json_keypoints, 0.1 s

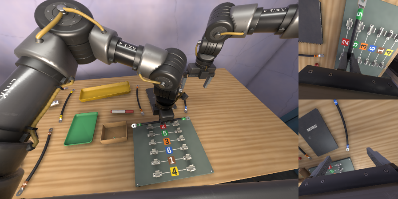R 544 -262 1015, 0 0 -100, 0 -100 0, 110. L 384 -78 950, 0 0 -100, -100 -10 0, 10. Base. Camera 128 -6 1390, 66 -4 -75, -6 -100 0
{"right": {"points": [543.8, -262.3, 1134.6, 543.8, -197.1, 1014.7, 543.7, -327.1, 1014.5]}, "left": {"points": [384.1, -77.9, 1070.2, 369.0, -79.4, 950.2, 398.8, -76.5, 950.2]}, "base": [0.0, 0.0, 0.000]}

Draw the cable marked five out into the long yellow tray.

{"right": {"points": [544.0, -261.2, 1134.7, 544.0, -196.2, 1014.7, 544.0, -326.2, 1014.7]}, "left": {"points": [420.6, -38.0, 1073.0, 410.5, -39.2, 953.0, 430.4, -36.9, 953.0]}}
